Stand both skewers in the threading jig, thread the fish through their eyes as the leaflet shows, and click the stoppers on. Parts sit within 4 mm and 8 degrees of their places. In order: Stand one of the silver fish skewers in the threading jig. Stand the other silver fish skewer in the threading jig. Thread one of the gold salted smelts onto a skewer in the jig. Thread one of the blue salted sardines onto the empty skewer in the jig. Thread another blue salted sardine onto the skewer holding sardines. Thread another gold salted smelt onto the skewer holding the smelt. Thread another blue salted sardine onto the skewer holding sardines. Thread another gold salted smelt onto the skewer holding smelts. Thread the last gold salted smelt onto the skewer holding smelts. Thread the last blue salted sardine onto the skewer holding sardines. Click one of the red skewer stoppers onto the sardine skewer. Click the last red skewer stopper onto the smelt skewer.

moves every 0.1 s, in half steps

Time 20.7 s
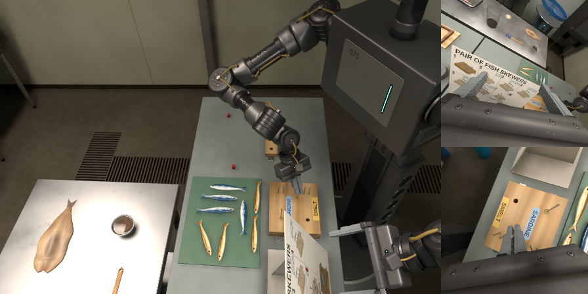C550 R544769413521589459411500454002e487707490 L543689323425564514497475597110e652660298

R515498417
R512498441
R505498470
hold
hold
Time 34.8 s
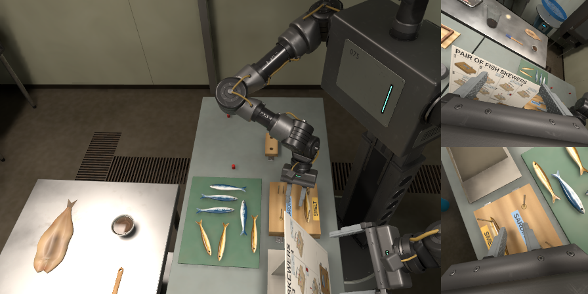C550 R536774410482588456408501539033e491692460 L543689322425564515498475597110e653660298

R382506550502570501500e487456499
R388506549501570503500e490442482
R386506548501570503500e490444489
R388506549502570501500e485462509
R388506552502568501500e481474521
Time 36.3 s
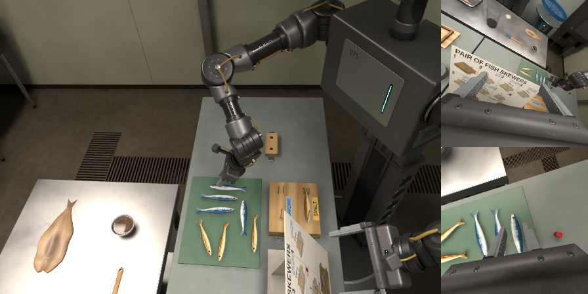C550 R475777439452587508516500599033e482677471 L543689323425564515498475597110e653660298

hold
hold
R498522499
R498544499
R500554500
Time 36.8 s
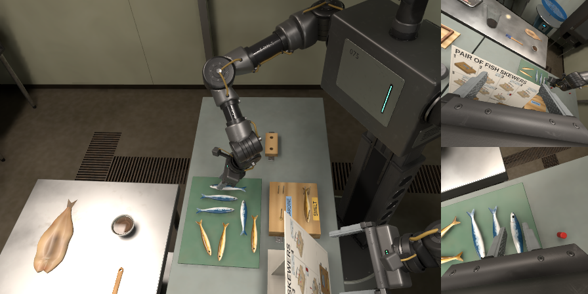C550 R475782439452587509516499599033e482680470 L543689323425564515498475597110e652660298

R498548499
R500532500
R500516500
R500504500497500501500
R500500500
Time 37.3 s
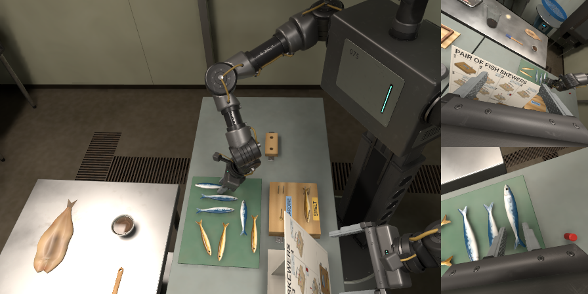C550 R475788439452587508516500599033e484685470 L543689323425564515498475597110e652660298

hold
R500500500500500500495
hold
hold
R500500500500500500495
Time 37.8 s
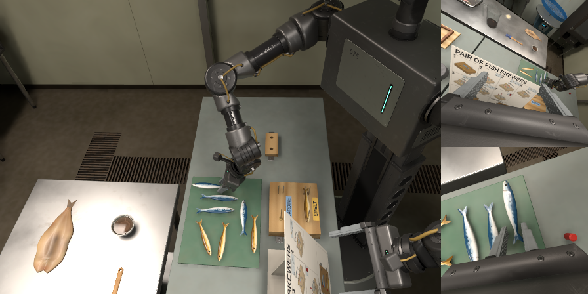C550 R475788439452587508516500599028e484685470 L543689323425564515498475597110e652660298

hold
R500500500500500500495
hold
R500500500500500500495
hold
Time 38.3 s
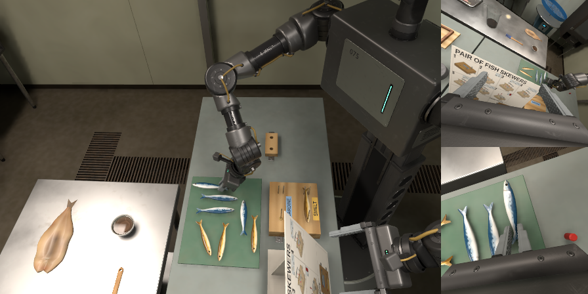C550 R475788439452587508516500599014e484685470 L543689323425564515498475597110e652660298

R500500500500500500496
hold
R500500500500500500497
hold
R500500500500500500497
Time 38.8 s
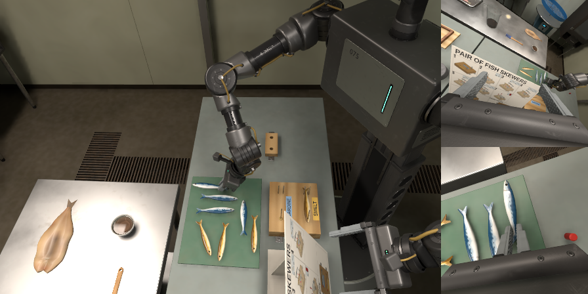C550 R475788439452587508516500599010e484685470 L543689323425564515498475597110e652660298

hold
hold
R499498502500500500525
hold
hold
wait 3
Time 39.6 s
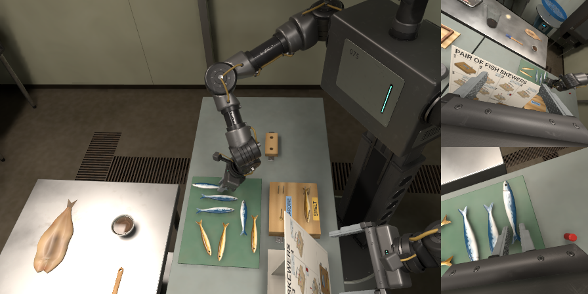C550 R474788439452587508516500599028e484685470 L543689323425564515498475597110e652660298

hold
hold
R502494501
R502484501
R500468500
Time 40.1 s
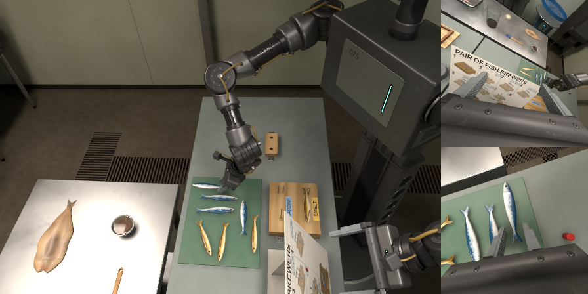C550 R475786439452587508516500599035e483684470 L543689323425564515498475597110e652660298

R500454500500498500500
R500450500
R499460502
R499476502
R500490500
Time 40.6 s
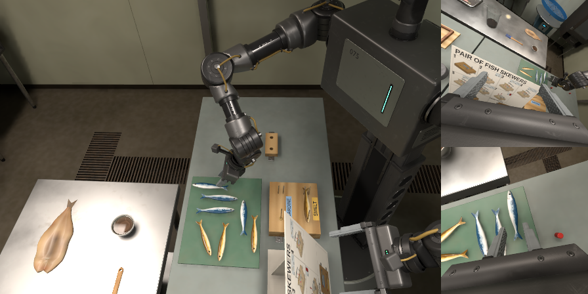C550 R474777439452587507515500599035e481677472 L543689323425564515498475597110e653660298

hold
hold
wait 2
R485498505e497492505
R467498507e493488515
R442498508499498502500
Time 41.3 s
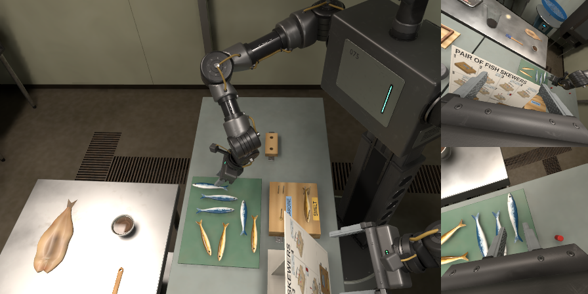C550 R472777440451587508515500599035e481676473 L543689323425564515498475597110e652660298

R431500510501498503500
R436500511501498503500
R454500508
R476500504
hold
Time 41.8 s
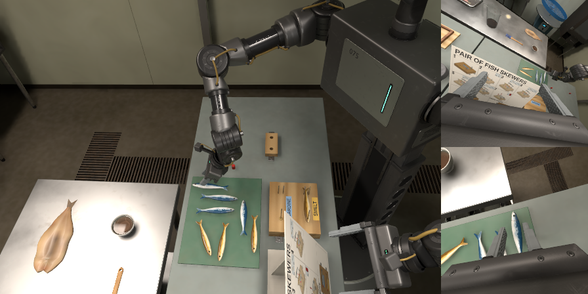C550 R459777442450586507514500599035e479675478 L543689323425564515498475597110e653660298

hold
hold
hold
R494508501499504502500
R491518503499506502500
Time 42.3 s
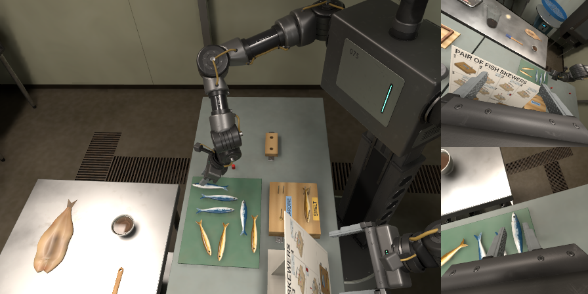C550 R459777442450586507515500599035e479675479 L543689323425564515498475597110e653660298

R492532502e506530499
R497540501500502500500e506542506
R500544500e507546507
R499538502
R499524502
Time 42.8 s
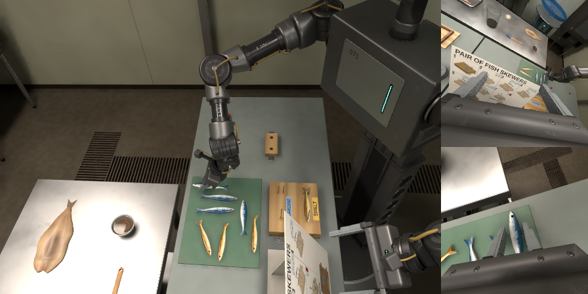C550 R457787442450586509517500599035e480684479 L543689323425564515498475597110e652660298

R502514501
R501504498
hold
hold
R499500502500500500495
hold
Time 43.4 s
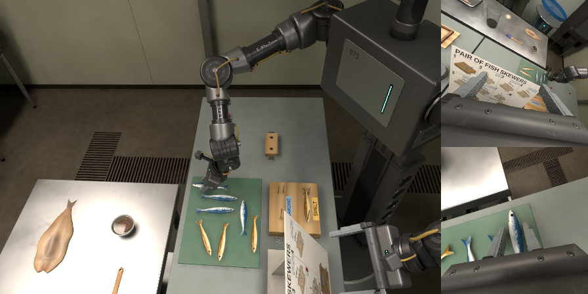C550 R458788442450586508517500599035e481685479 L543689323425564515498475597110e652660298

hold
R502500501500500500495
hold
R500500500500500500495
hold
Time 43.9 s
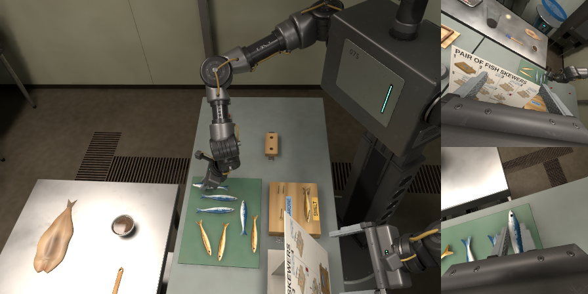C550 R458788442450586508517500599023e481685479 L543689323425564515498475597110e652660298

hold
R500500500500500500495
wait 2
R507484497500496500500
R516470494500490500500
R540462483500472500500
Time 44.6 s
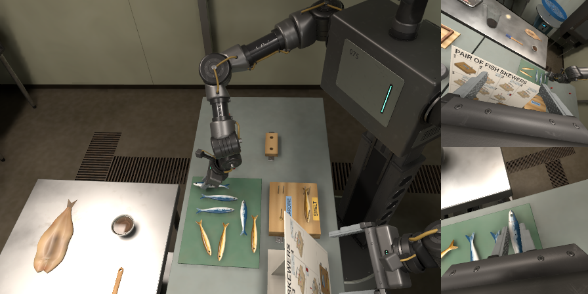C550 R459784441449586506513500599022e480683479 L543689323425564515498475597110e652660298

R566468471500454500500
R588470464500440500500e495484508
R595468459500436500500e495492511
R598468456500434500500
R596468457500434500500
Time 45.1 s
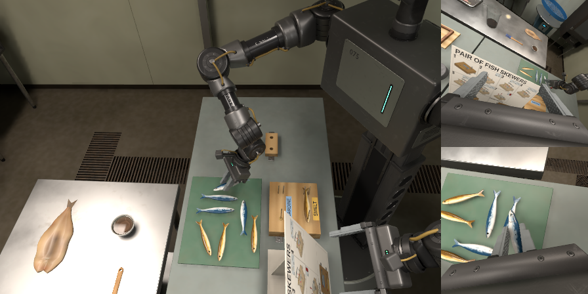C550 R481777431453586481462500593022e479679481 L543689323425564515498475597110e652661298

R599468457501434498500
R601468461501434498500
R601468461500434500500
R604468460498432499500
R603468459498432499500e499486494
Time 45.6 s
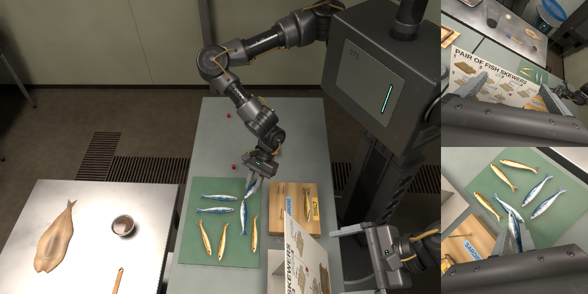C550 R503770422467586461422499563022e479676479 L543689323425564515498475597110e652661298

R604468460499432497500e502486489
R599468464500436500500
R589472469500444500500
R568478475500456500500
R549486484501468498500
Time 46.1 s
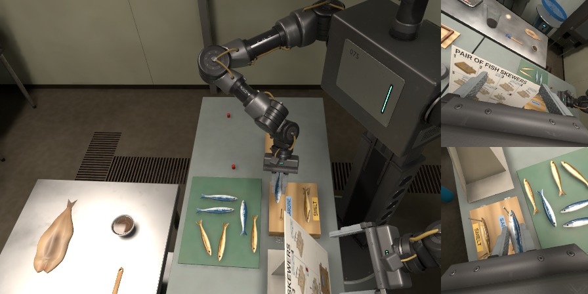C550 R526762413492586450401499515022e480673474 L543689322425564515498475597110e652660298

R524492492
hold
R500500500
hold
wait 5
R499502487498498499500
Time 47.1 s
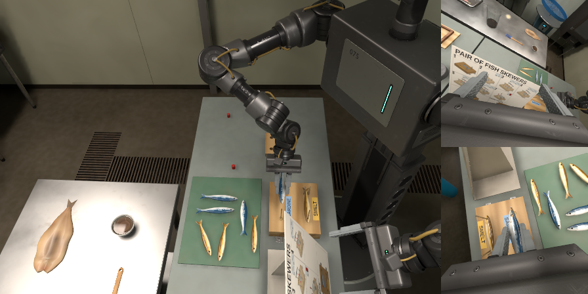C550 R528762413494586450401500511022e480673474 L543689323425564515498475597110e652660298

R496504476
R496504469
R497504472500498500500
R499506483
R500508493
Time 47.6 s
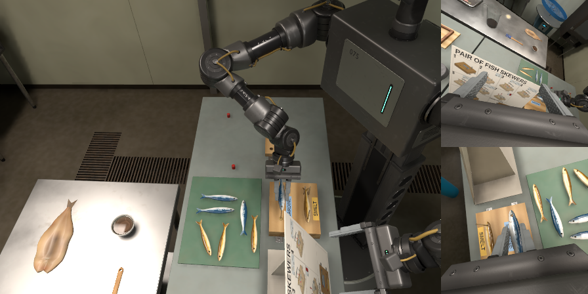C550 R527763407495586450400500509022e481674472 L543689322425564515498475597110e652660298

R500512500
R499516502
R499524502
R500532500
R500544500e503538509
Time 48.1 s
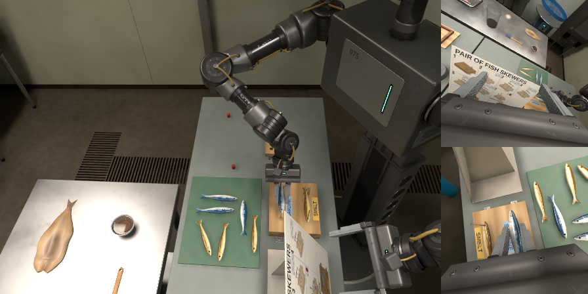C550 R528768407495586450400500509022e481679473 L543689323425564515498475597110e652660298

R500550500e505542510
R501552503e507544512
R501544503
R499534502
R500522500
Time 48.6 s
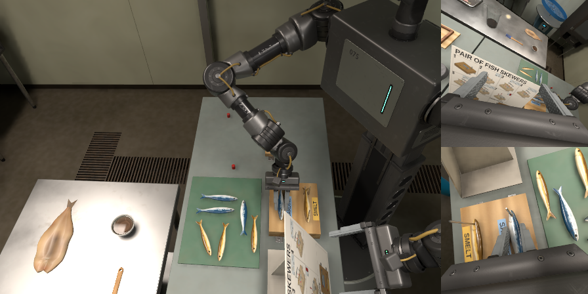C550 R527779407495586450400500509022e483689475 L543689323425564515498475597110e652661298

R500510500
hold
hold
R500500500500500500515
hold
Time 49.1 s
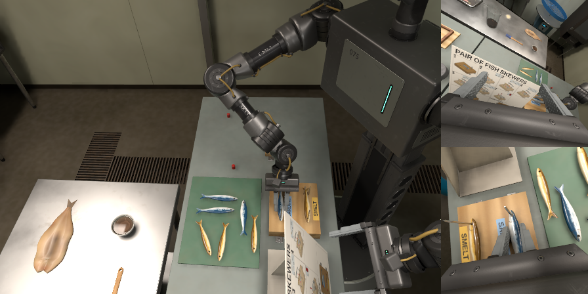C550 R527781407495586450400500509022e483690476 L543689323425564515498475597110e652661298

hold
hold
R500496500
R497478501500498500500
R491462503500492500500
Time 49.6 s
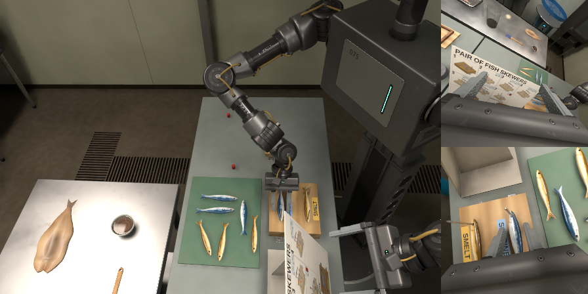C550 R527778407496586449400500509037e483689476 L543689323425564515498475597110e652661298

R471462512503472499500
R448476521504450500503
R431490527506436502500
R427502529506430502500
R426506531506430502500e487468535
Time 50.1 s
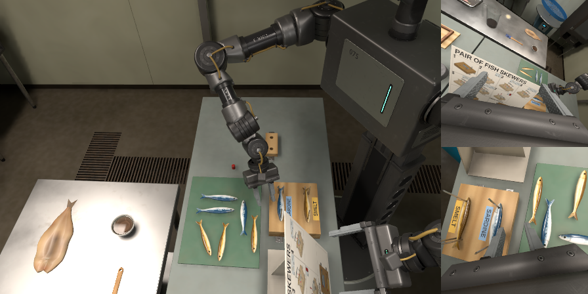C550 R513774412517588456407499464040e477677486 L543689323425564514498475597110e652661298

R426506531506430502500e493474519
R423506531506430502500e497474501
R423506531507428504500e502480482
R422506533506428506500e504484467
R423506534504428505500e510478452
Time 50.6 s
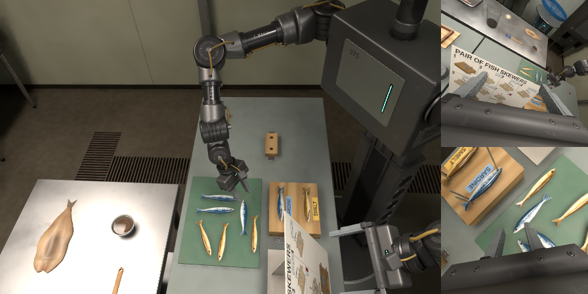C550 R495776420534591476443500418040e476672486 L543689323425564514498475597110e653660298

R423506534504432505500e513478439
R427506529503436507500
R443506523501448506500
R459504516500462504500
R477500509501480503500
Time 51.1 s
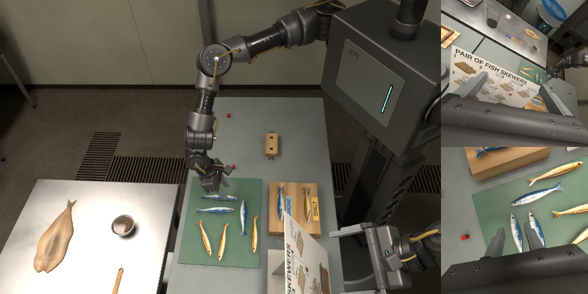C550 R480777426538592494484499401040e480668473 L543689322425564515498475597110e652660298

hold
R499500502
hold
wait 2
R502524501
R502546501500502500500
